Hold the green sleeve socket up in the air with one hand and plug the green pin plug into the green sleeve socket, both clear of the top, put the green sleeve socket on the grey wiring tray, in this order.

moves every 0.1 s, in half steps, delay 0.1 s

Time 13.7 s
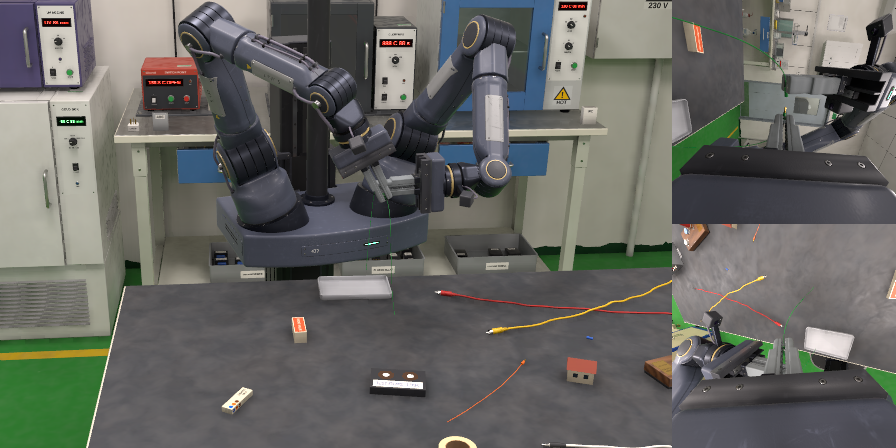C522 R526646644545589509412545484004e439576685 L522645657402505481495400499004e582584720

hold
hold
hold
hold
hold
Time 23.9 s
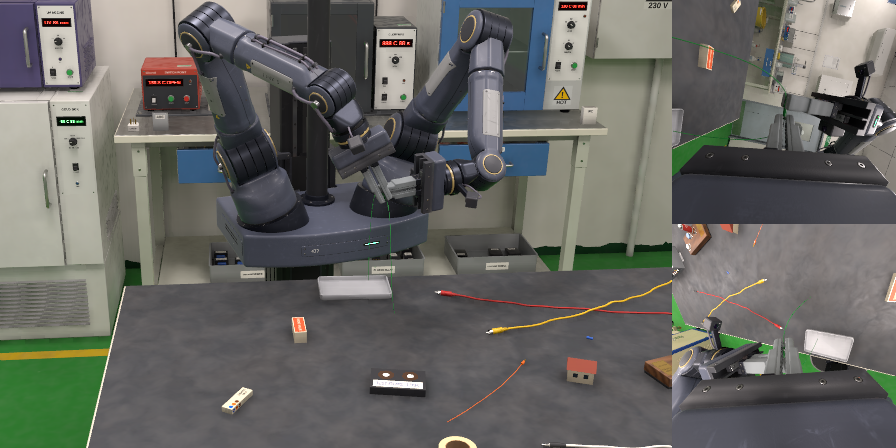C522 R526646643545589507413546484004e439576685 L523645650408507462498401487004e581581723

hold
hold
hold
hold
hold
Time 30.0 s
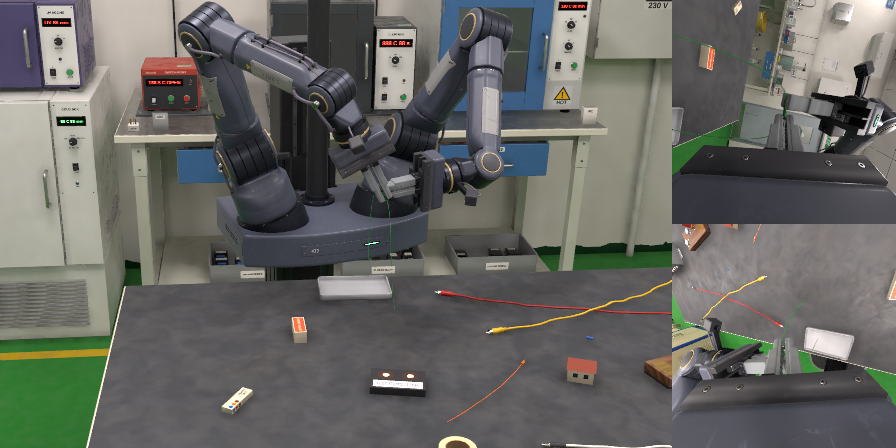C522 R526646644545589509413546483004e439576685 L523645651409508459498401486004e581581725

hold
hold
hold
hold
hold
L499498502500500500510
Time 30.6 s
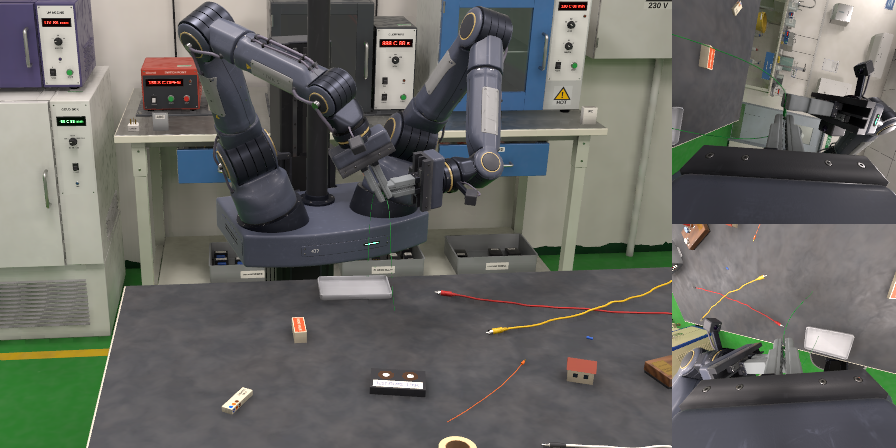C522 R526646644545589509413546483004e439576685 L523645651409508459498401487004e581580725

hold
hold
hold
hold
hold
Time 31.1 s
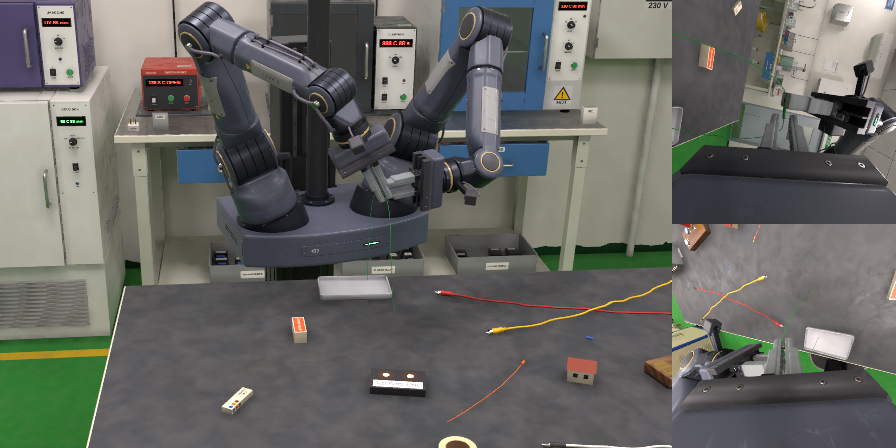C522 R526646644545589509413546483004e439576685 L523645651409508459498401486014e581580725

L502500504
L508500506
L520498509
L531496514
L548494518
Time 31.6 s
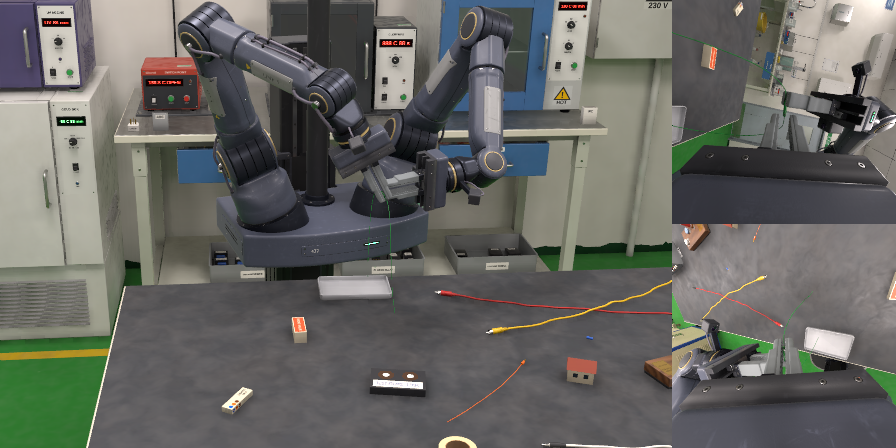C522 R526646644545589509413546483004e439576685 L527645652409508459498401486014e582580727

L564494524
L575494529
L578492531
R495502507497498501500 L570492528500502500536
R489508512493492503500 L554494520
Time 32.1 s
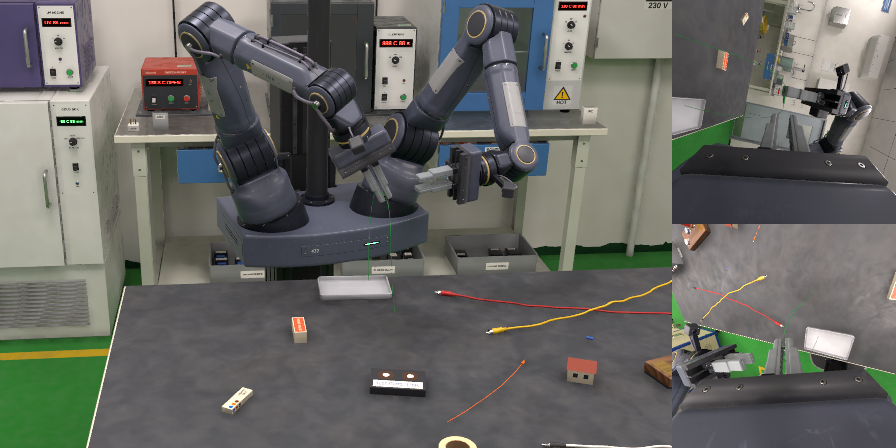C522 R526646644545589509413546482004e438576685 L546643659409508459498401486014e586580734

R480516518492486504500 L540496515
R476522525488482507500 L528498512
R471530531486478507500 L516498508
R471534536483474508500 L507498505
R472540534483472510500
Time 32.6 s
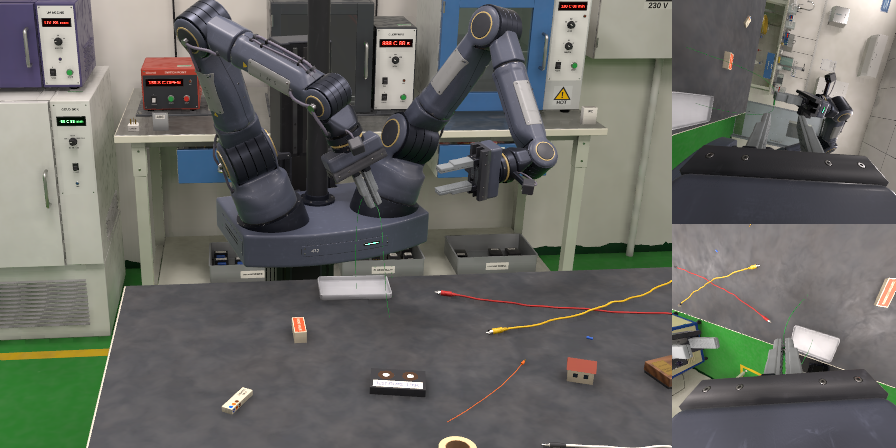C522 R520653651539592505415538462004e436574689 L553643662409508459498401486050e588580735

R474542535483470510500
R479546534485470512500
R480546533485472512500
R486548531485472512500
R489552531485470512500
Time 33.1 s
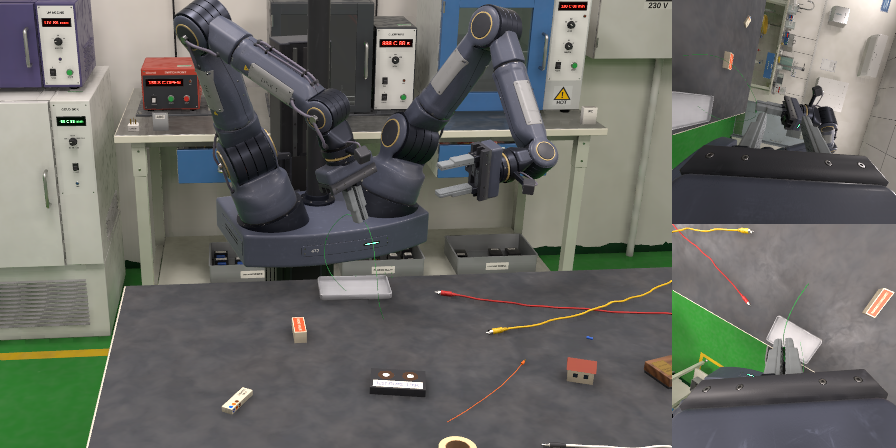C522 R515666659528596501426522436004e436574691 L553643662409508460498401486050e588580735

R493552529488470511500
R495554528488470511500
R498552525488470511500
R499554526488470514500
R503552524489472512500
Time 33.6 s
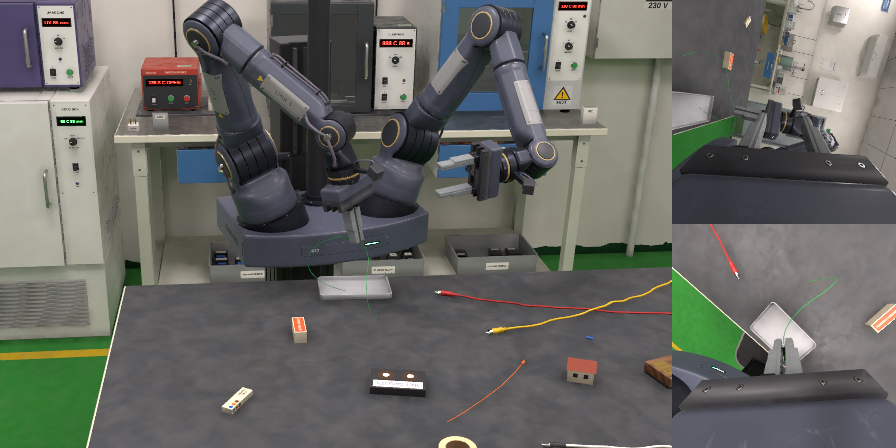C522 R514680666518598496446507416004e443575685 L553643662409508460498401486050e588580735

R505546521490476510500e539514468
R505544518494482508500e536514471
R506542516e536512476
R504536515
R502526511
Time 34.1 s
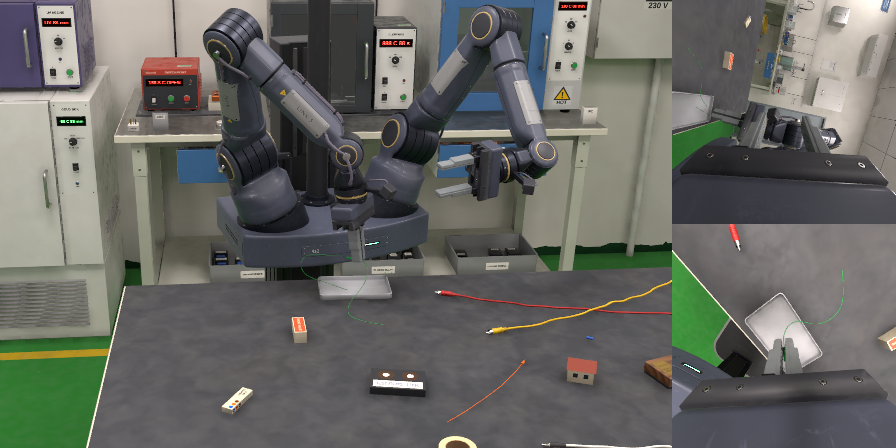C522 R515692670513599494457500410004e453578678 L553643662409508460498401486050e588580735

R502514508
R499506504
hold
hold
hold
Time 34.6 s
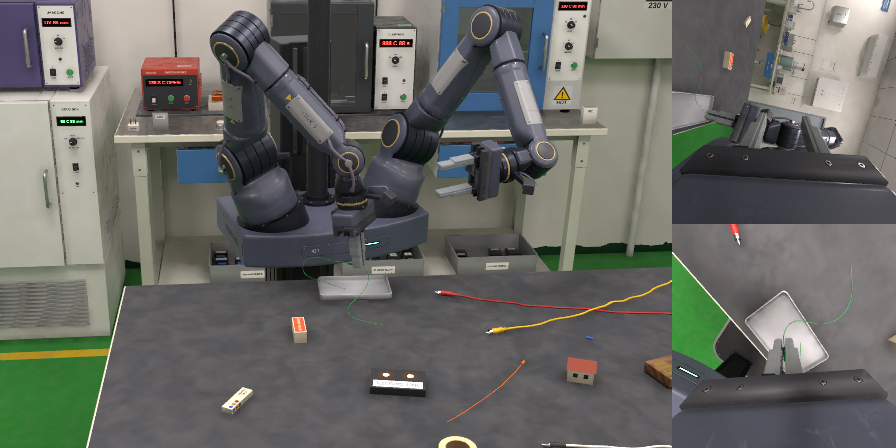C522 R516694671513599494457500410004e455579677 L553643662409508460498401486050e588580735

hold
R499502502
R498510499
R497522498
R498532496498502499500
R496538495
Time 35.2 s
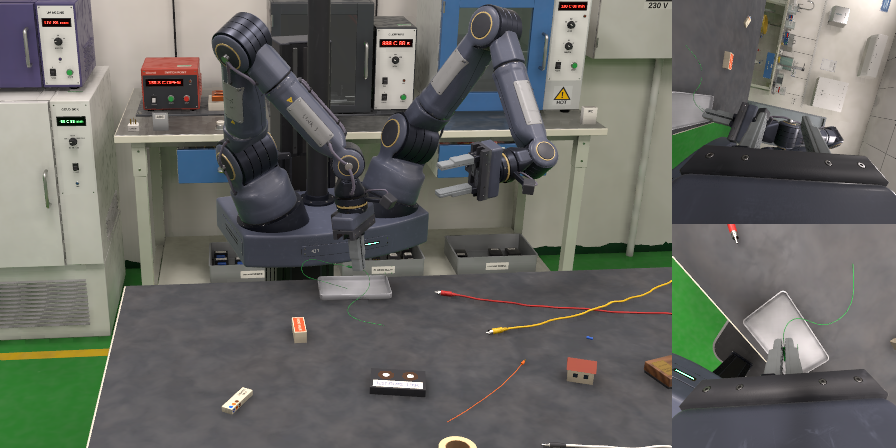C522 R516698671513599494456500410004e458580676 L553643662409508460498401486050e588580735

R497534498
R497528501
R499520502
R497514501
R499510502
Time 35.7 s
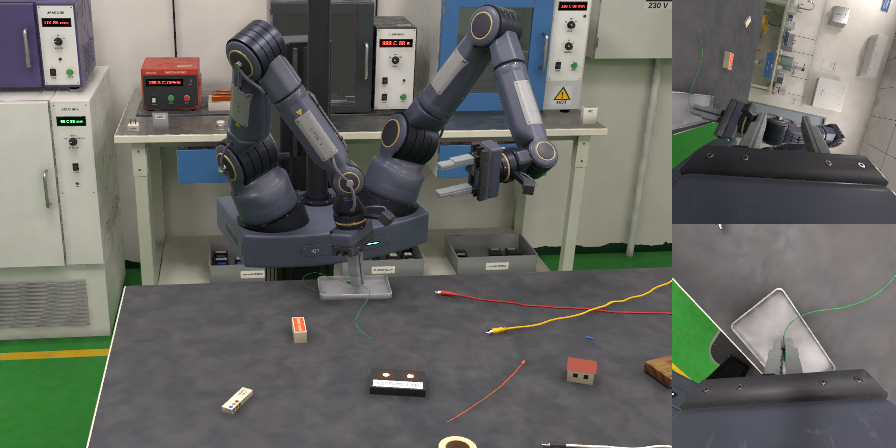C522 R515705670513599493456500410004e464583673 L553643662409508460498401486050e588580735

R499506502
hold
hold
R500498500501500498516
R499496502
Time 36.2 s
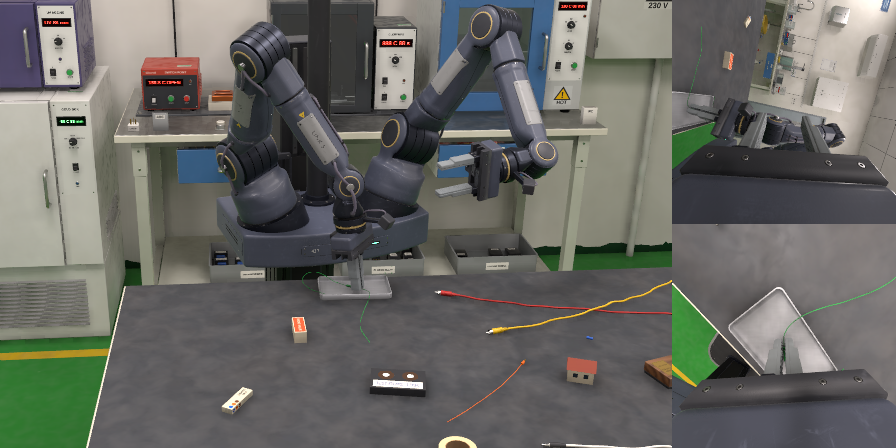C522 R515707670513599493456500410004e464583673 L553643662409508460498401486050e588580735

R497490501
R496482502
R496468502
R495452504500500500540
R493434503500500500540
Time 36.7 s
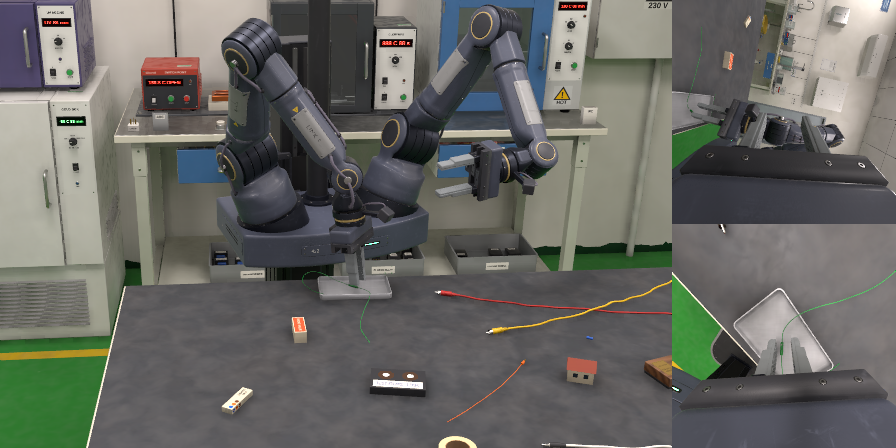C522 R515700670514599494456500410034e458580675 L553643662409508460498401486050e588580735

R493422503
R495420504
R495422504
R495434504
R495448504
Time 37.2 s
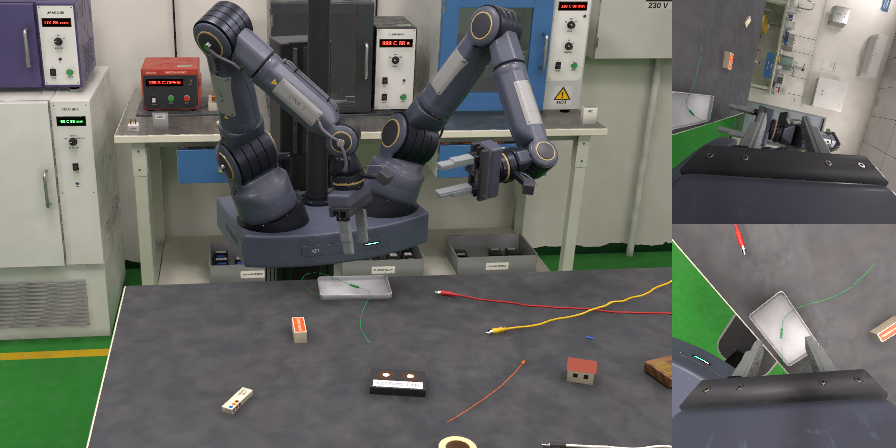C522 R514680671514599493456500410060e444575686 L553643662409508460498401486050e588580735

R496462502
R497474501
R497486501
hold
R499500502
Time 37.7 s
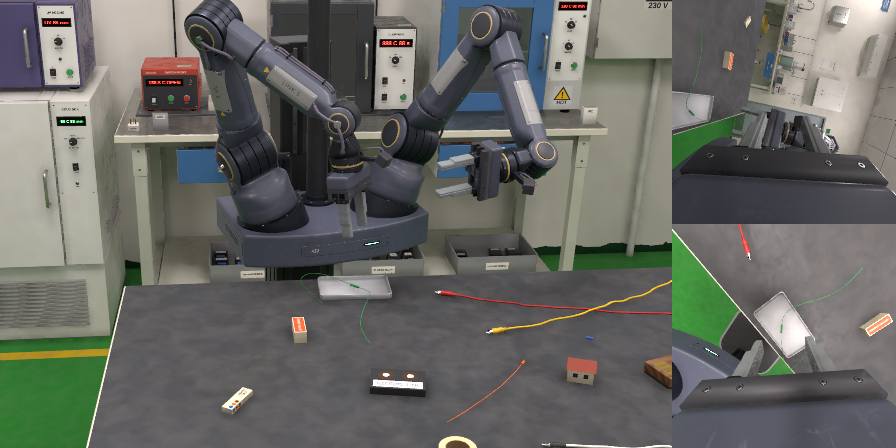C522 R513674671514599494456500410060e441573689 L553643662409508460498401486050e588580735

hold
hold
hold
hold
hold
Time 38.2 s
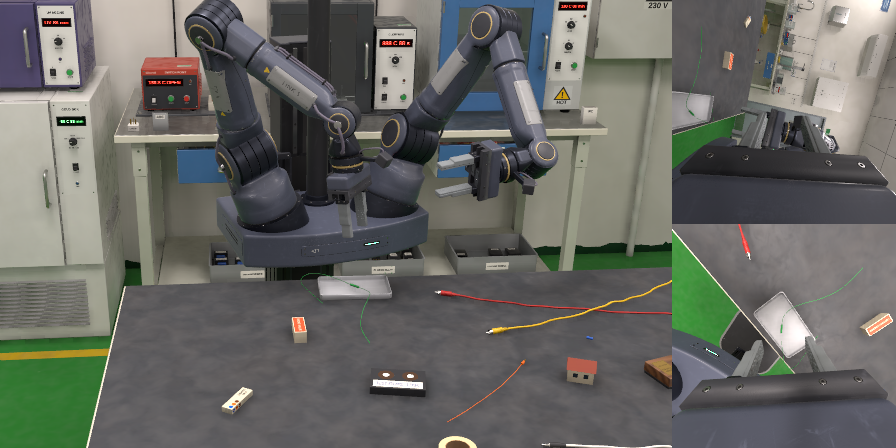C522 R513674671514599494456500410060e441573689 L553643662409508460498401486050e588580735

hold
hold
hold
hold
hold
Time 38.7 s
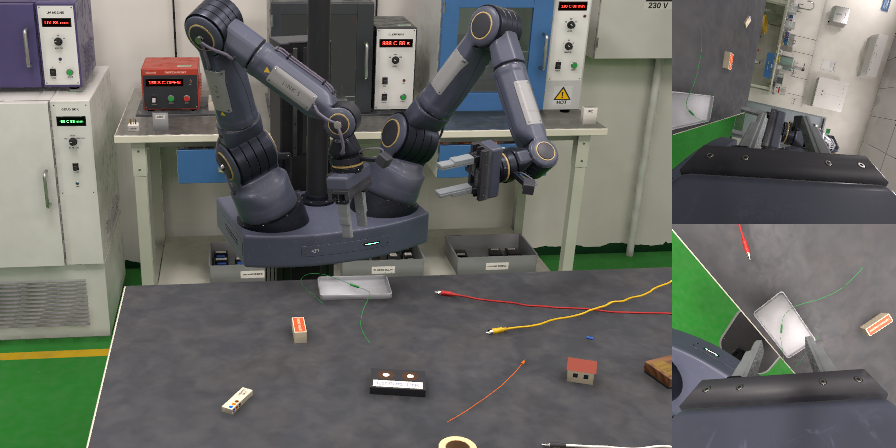C522 R513674671514599494456500410060e441573689 L553643662409508460498401486050e588580735

hold
hold
hold
hold
hold
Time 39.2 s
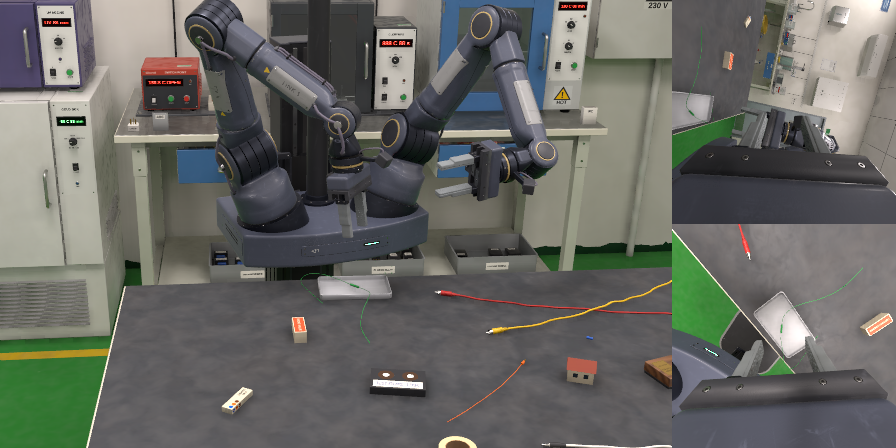C522 R513674671514599494456500410060e441573689 L553643662409508460498401486050e588580735

hold
hold
hold
hold
hold
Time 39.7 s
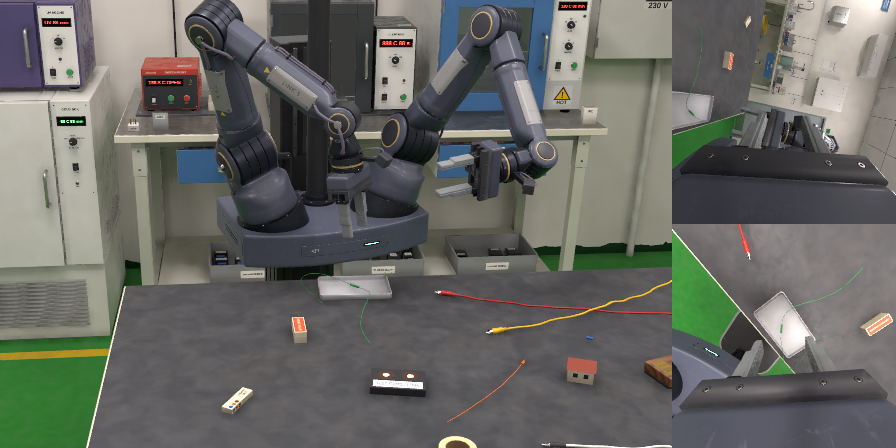C522 R513674671514599494456500410060e441573689 L553643662409508460498401486050e588580735

done
